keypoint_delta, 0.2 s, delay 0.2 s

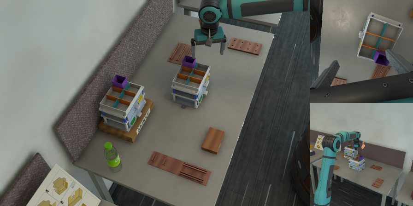R 150 970 1019, 0 100 0, -100 0 -10, 110. Camera 1860, -6 78 62, 100 8 0

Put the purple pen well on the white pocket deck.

R551481460488500544512500456
